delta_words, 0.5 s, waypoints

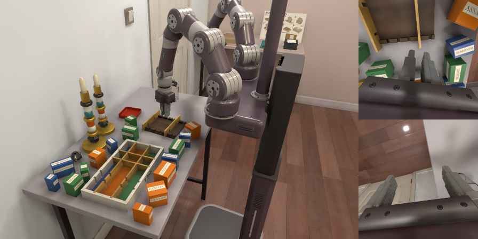R 211 575 1653, 0 100 0, -42 0 -91, 94. L -66 671 1139, 0 100 -2, 74 -1 -67, 17. Base. Camera 813, 0 53 85, 100 -1 0

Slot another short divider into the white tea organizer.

R right 0 L right 36 down 69 away 63 tipaway 1 ccw 16 B500500500
